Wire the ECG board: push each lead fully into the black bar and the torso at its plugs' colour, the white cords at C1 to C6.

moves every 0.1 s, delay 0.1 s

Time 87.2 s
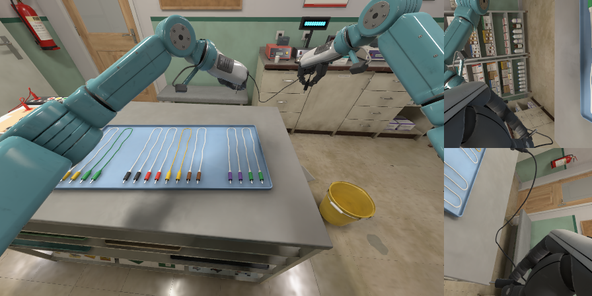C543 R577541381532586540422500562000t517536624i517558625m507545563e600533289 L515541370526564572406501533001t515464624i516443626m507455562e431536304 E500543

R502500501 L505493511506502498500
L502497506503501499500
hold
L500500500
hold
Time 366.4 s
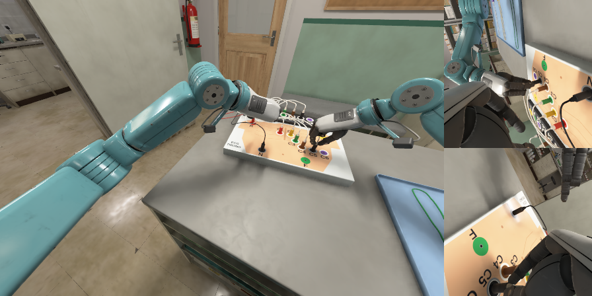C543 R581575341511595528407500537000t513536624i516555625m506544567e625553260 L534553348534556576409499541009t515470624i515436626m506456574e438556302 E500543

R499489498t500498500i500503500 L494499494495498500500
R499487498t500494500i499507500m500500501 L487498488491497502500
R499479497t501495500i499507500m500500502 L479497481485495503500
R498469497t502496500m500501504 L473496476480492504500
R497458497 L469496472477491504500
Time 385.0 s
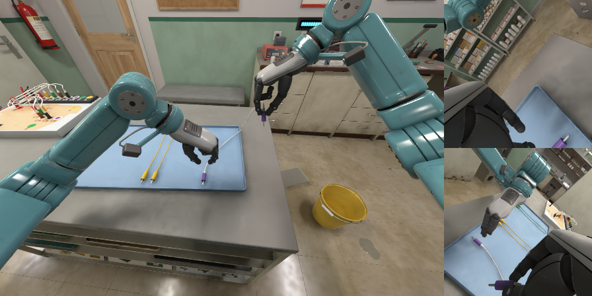C543 R531546340496600498400496505000t516537624i516558625m507545563e590538295 L489573321501599515400500505008t516470624i515437625m506457574e409561293 E500543

L500506502489500500500
L500503501494500500500
L500501500497500500500
hold
hold
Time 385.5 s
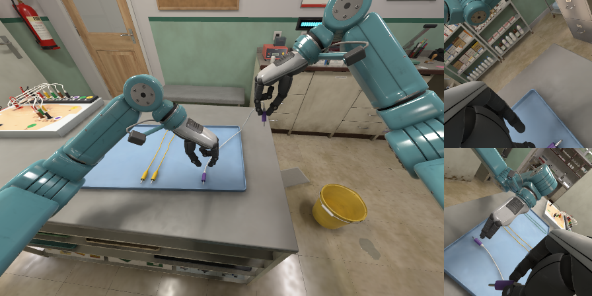C543 R531546340496600498400496505000t516537624i516558625m507545563e590538295 L490575321501600499400501505008t516470624i515437625m506457574e412562294 E500543

L499506498
L498512496
L497517495
L497519495501499501500
L497519496
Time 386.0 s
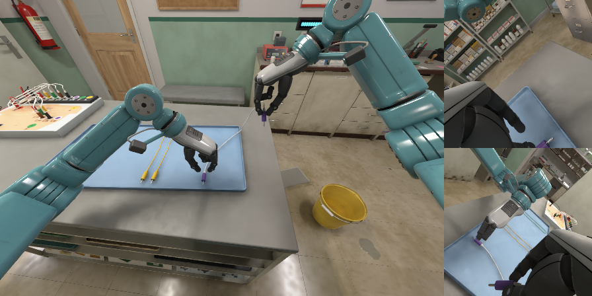C543 R531545340496600498400496505000t516537624i516558625m507545563e590538295 L489580319500600500400500505008t516470624i515437625m506457574e411565293 E500543

L498517497
L499514498
L499511499
L500508500
L500505500
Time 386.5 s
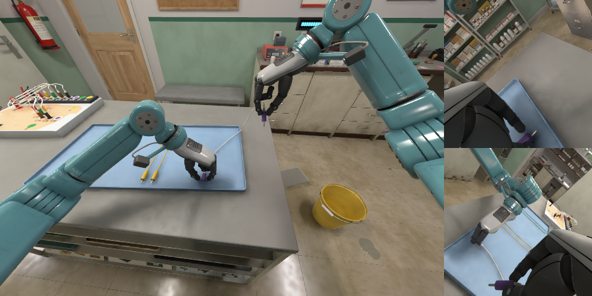C543 R531545340496600498400496505000t516537624i516558625m507545563e590538295 L488588318500600500400500504008t516470624i515437625m506457574e408569289 E500543

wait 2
Lt500498500i500502500
Lt499496500i500504500
Lt499496500i500505500
Lt500496500i501505500
Lt500496500i501506500
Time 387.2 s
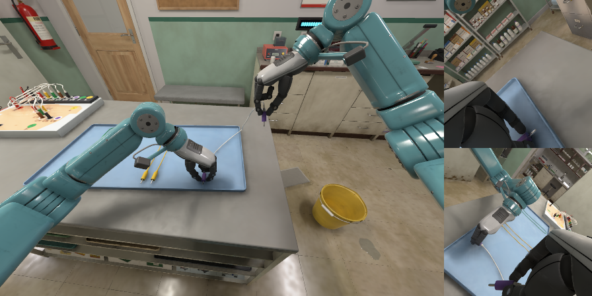C543 R531546340496600498400496505000t516537624i516558625m507545563e590538295 L488589318500600500400500504004t515467624i515439626m506457574e408569289 E500543

Lt500496500i501506500
Lt500498499i500504498
R500500500 Lt501494498i501507497m500500498
Lt501490496i502511495m500500497
Lm500500497
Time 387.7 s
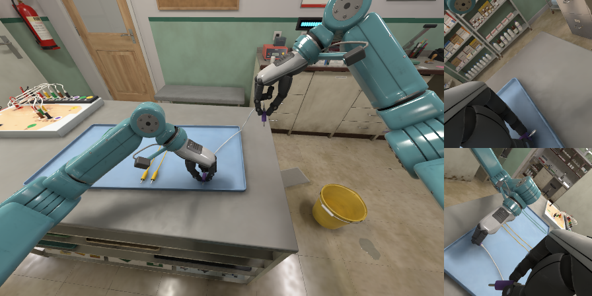C543 R531546340496600498400496505000t516537624i516558625m507545563e590538295 L488589318500600500400500504001t515465624i516442625m506457574e408569289 E500543

Lt501489497i502510497m500500497
Lm500500497
Lm500500497
hold
Lm500500497
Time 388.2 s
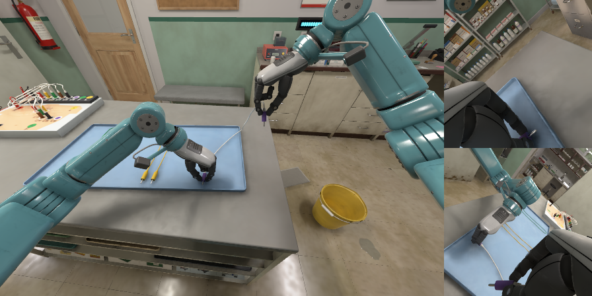C543 R531545340496600498400496505000t516537624i516558625m507545563e590538295 L488589318500600500400500504000t515464624i516443626m507456568e408569289 E500543

hold
L500499500
L500495500m500500497
R504499502501501500500 L500488500500501500500
R511499506502504499500 L500480500
R520499512504507498500t501514495 L504473504502501499500t502490497m500499499
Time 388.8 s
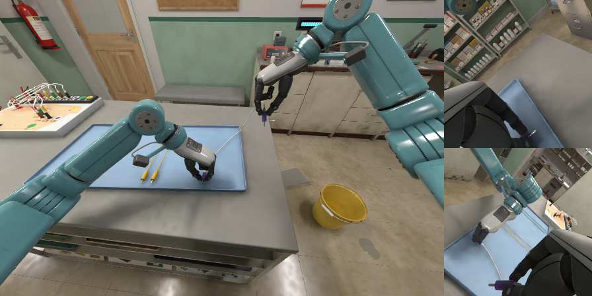C543 R532545340496600499400496506000t516537624i516558625m507545563e590538294 L488587318499600500400499505000t515464624i517442626m507456564e408568290 E500543

R527498518506510497500 L510468511506503498500
R532497522507512497500 L517466520511505497500
R534498522508512496500e516493492 L524466529516506496500
R534498522508512496500e516493491 L529468536520507496500
R534498522508512496500 L531469538522508495500
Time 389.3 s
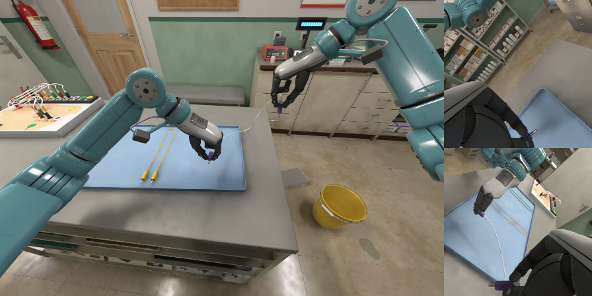C543 R546544350502600509403500523000t515537624i516558625m507545563e597536291 L495570326504599515401503512000t515464624i517442626m507455563e416560297 E500543

R533498522508512497500 L532469539523508495500
R533498522508512497500 L532470540523508495500
R533498522508512496500 L531470540523508495500
R533498522508512496500 L531470540523507495500
R533498522508513496500 L530472538522507495500
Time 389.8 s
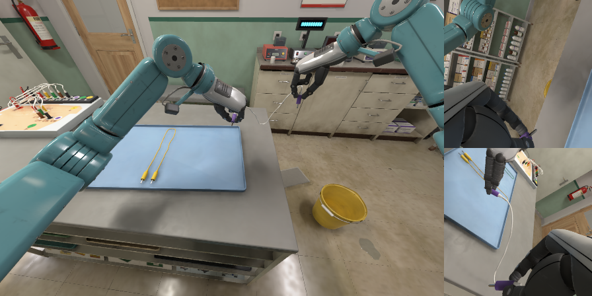C543 R565543362512597521410501544000t515537624i516558625m507545563e602534288 L512553348518585550404504528000t516464624i517442626m507455563e430550302 E500543

R533497522508513496500 L527475534520507495500
R533497522508512496500 L523479530518506495500
R533498523508512497500 L518483525515504496500
R532499522508512497500 L514487519511503497500
R529499520507511496500 L510491513508502498500
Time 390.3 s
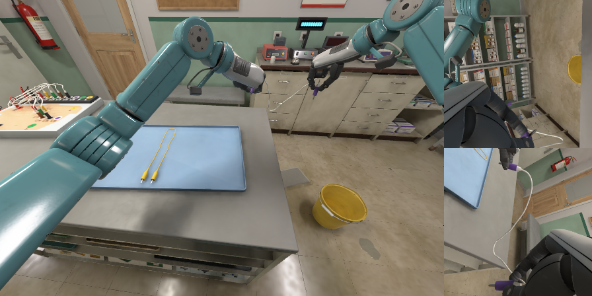C543 R584542373524592530423499564000t515537624i516558625m507545563e604533286 L527540366532562572408501540000t516464624i517442626m507455563e443543304 E500543

R523498516506508497500 L506494508505501499500
R515499511504506498500
R509499506
R503500503501501499500
hold
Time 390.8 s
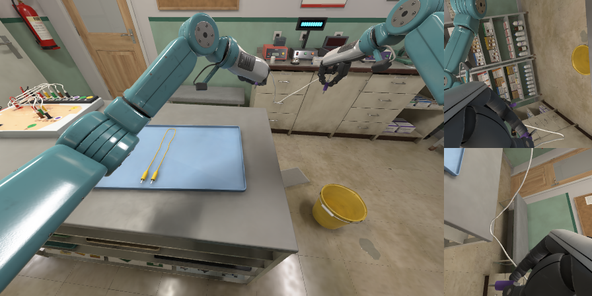C543 R595541381532588534432497573000t515537624i516558625m507545563e604532286 L530537370534556575409500542000t516464624i517442626m507455563e446541304 E500543

R500500500
hold
hold
hold
hold
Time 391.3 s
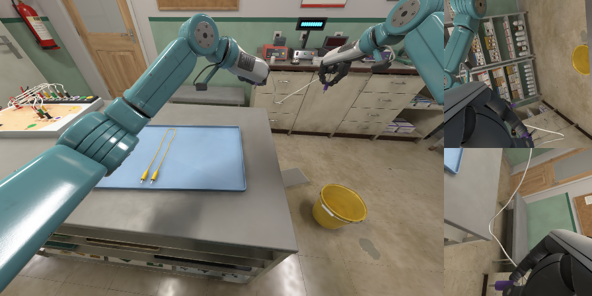C543 R595541381533588534432497573000t515537624i516558625m507545563e604532287 L530537370534556575409500541000t516464624i517442626m507455563e446541304 E500543

hold
B500501500
B501504501
B503509503
R499500500 B505514504
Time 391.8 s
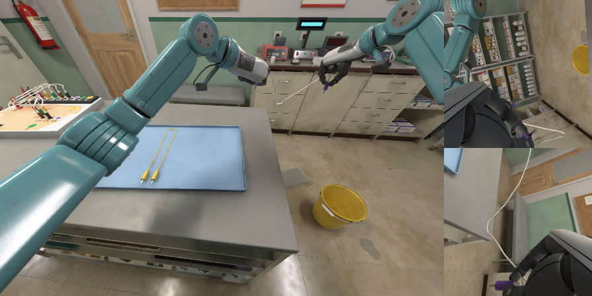C543 R595541381533588534432497573000t515537624i516558625m507545563e603532287 L530537370534556575409500541000t516464624i517442626m507455563e446541304 E500543

B507519505
B508524507
B509529508
B511534509
B512538511
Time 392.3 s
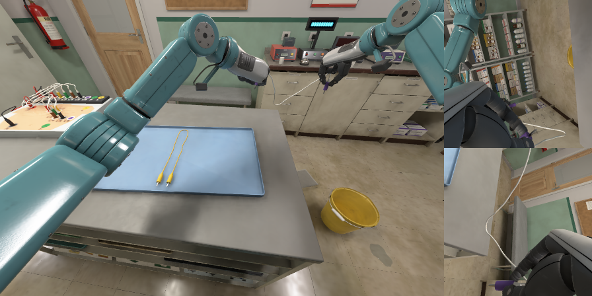C543 R595541381533588534432497573000t515537624i516558625m507545563e604532286 L530537370534556575409500541000t516464624i517442626m507455563e446541304 E500543

B514542512
B515546513
B516550514
B517553515
B518556516
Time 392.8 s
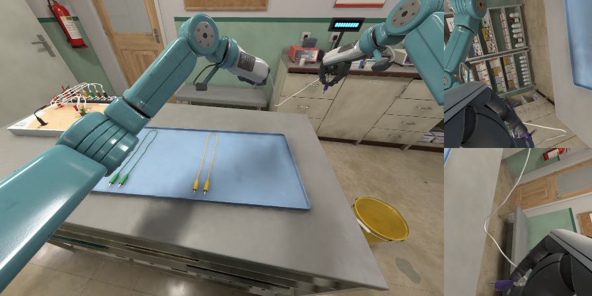C543 R595541381533588534432497573000t515537624i516558625m507545563e600532288 L530537370534556575409500541000t516464624i517442626m507455563e443541304 E500543

B519559516
B519561517
B520564518
B521566518
B521567519
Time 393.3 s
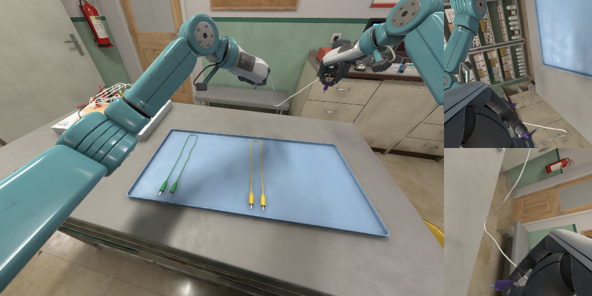C543 R595541381533588534432497573000t515537624i516558625m507545563e600532288 L530537370534556575409500541000t516464624i517442626m507455563e442541305 E500543

B521567519
B522568519
B522569519
B522569519
B521568519
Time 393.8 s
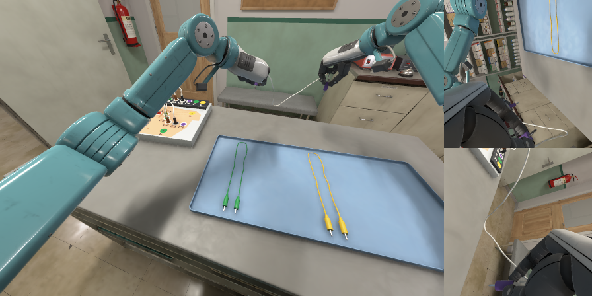C543 R595541381533588534432497573000t515537624i516558625m507545563e604532286 L530537370534556575409500541000t516464624i517442626m507455563e446541304 E500543

B521567519
B521566519
B520564518
Lt503490497 B520562517
B519560517
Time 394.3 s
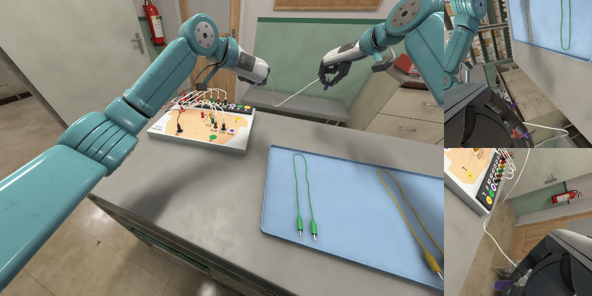C543 R595541381533588534432497573000t515537624i516558625m507545563e604532286 L530537370534556575409500541000t516464624i517442626m507455563e447541303 E500543

B518557516
B517553515
B516550514
B515547513
B514543512
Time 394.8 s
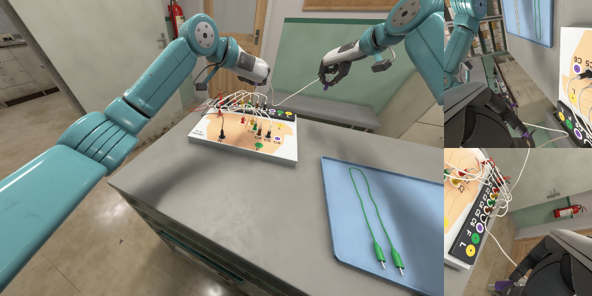C543 R595541381533588534432497573000t515537624i516558625m507545563e604532286 L530537370534556575409500541000t517464624i517443626m507455563e446541304 E500543

B513539511
B511534510
B510530508
Lt500490497 B508525507
B506520506
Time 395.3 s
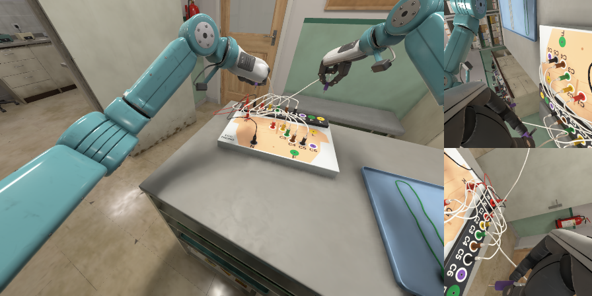C543 R595541381533588534432497573000t515537624i516558625m507545563e604532286 L530537370534556575409500541000t517464624i517443626m507455563e447541304 E500543

B505515504
B504510503
Rt503514496 B502505502
hold
hold
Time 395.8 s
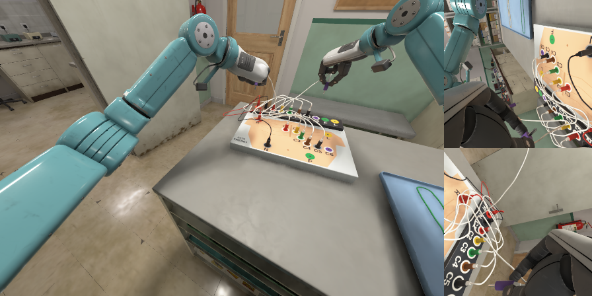C543 R595541381533588534432497573000t515537624i516558625m507545563e604532286 L530537370534556575409500541000t516464624i517443626m507455563e447541304 E500543

hold
hold
R500501500 L501501500
R505506502 L506504499
R510514505500500499500 L513510498
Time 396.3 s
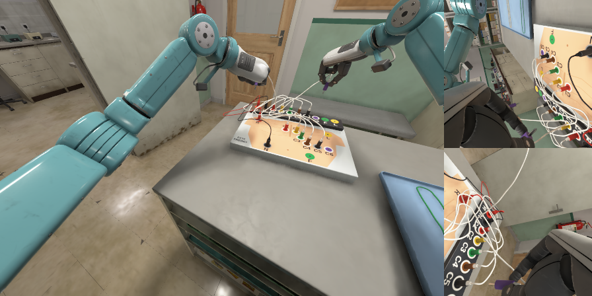C543 R595541381533588534432497573000t516537624i516558625m507545563e604532286 L530537370534556575409500541000t516464624i517443626m507455563e446541304 E500543

R515523508 L521516498e508501499
R518530510500500498500 L525520498e508497499
R517537510501500498500 L526519497e508495499
R513541509 L524517497e508495498
R507538507500500499500 L517513498e507496499
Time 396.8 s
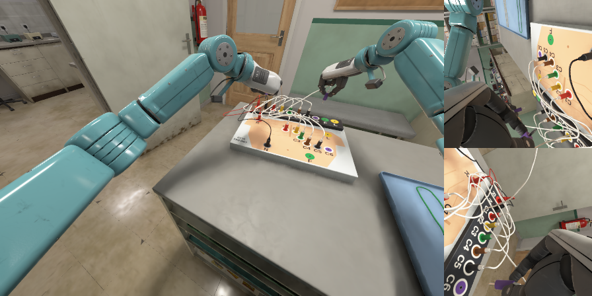C543 R603554385535587534432498573000t516537624i516558625m507545563e604537286 L541545368534556575409500541000t516464624i517443626m507455563e451541303 E500543

R500529504t501514495 L511508498e504497499
R497519502 L505504498
R499511501
R500505500
hold
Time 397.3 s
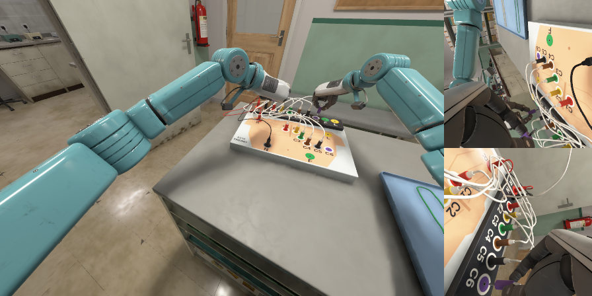C543 R604568387536587534432499573000t516537624i516558625m507545563e604543286 L546549367534556575409500541000t516464624i517443626m507455563e453540303 E500543

R500500500
hold
hold
R500501500501500500500
R500503500503500500500
R500505500504500499500
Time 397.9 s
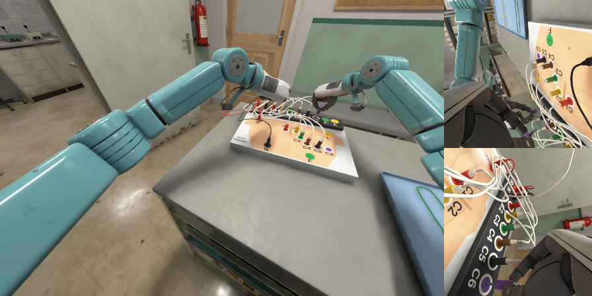C543 R604569387536587535432499573000t516537624i516558625m507545563e605544286 L546549367534556575409500541000t516464624i517443626m507455563e453540303 E500543

R500506499
R500506499
R500506500
R500506500
R500507500
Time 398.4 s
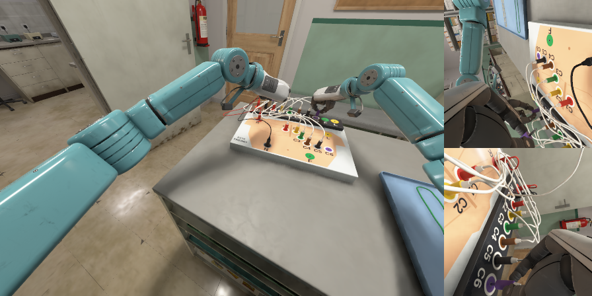C543 R604571387537585538432497573000t516537624i516558625m507545563e607547284 L546549367534556575409500541000t516464624i517443626m507455563e453540303 E500543

R501508500
hold
hold
hold
R500502500t501508497i501491497
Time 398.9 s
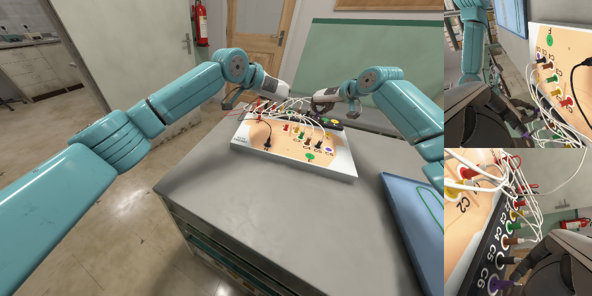C543 R604573387537585538432496573000t515537624i516558625m507545563e607548284 L546549367534556575409500541000t516464624i517443626m507455563e453540303 E500543

R500500501499500501500t500501500i500498500
R501497502496500502500t500499500i500501500
R501494502494500503500t500499500i500502500
R501493503493500503500t500499500i500502500
R500494502493500504500t500499500i500502500
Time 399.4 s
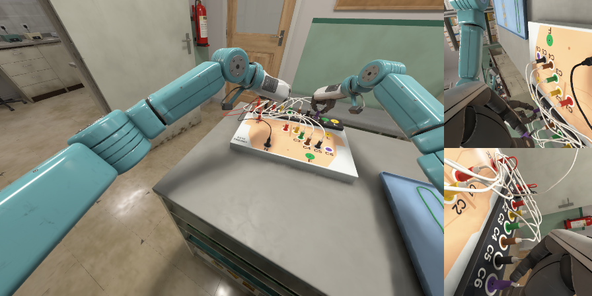C543 R604571387534588533432499573003t515535625i516560625m507545563e604545286 L546549367534556575409500541000t516464624i517443626m507455563e453540303 E500543

hold
R500499500498500501500t500497500i500499500m500500502
Ri499500500 Lt500490496
Rt500504500i500498500m499499511
Rt500506500i500495500
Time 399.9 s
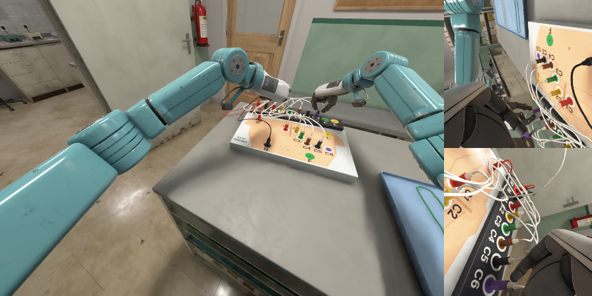C543 R604570387531591528432500573006t515532625i515561625m507544565e599540290 L546549367534556575409500541000t516464624i517442626m507455563e453540303 E500543

Rt500506500
Rt500506500i501495500
R500500500t500503499i500498499
Rt501506498i501495498m500500498
Rt501507497i501493497m500500497
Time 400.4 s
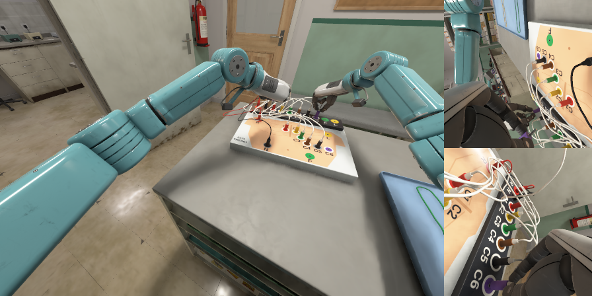C543 R604570387531591528432500573000t515538625i516558626m506543574e599540290 L546549367534556575409500541000t516464624i517442626m507455563e453540303 E500543

R500502500t501508497i501492498
R500505499m500500497
R501508499t501505499i501496499m500500497
R502512499t501506498i501494498m500500497
R502514499t501507498m500500497
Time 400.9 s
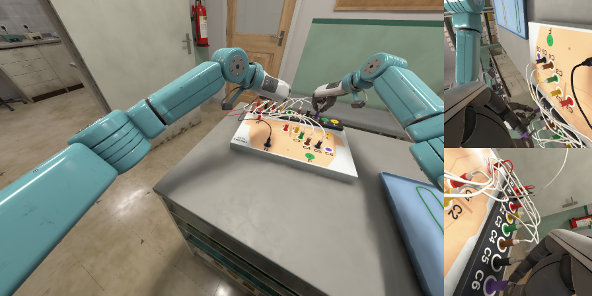C543 R604571388531591529432500573000t514538624i516557625m506544570e600541290 L546549367534556575409500541000t516464624i517442626m507455563e453540303 E500543

R502514499t502507498m500500497
R502515499t503507498m500500497
R502515500 L501501502
Rm501500500
R502512500m500500501
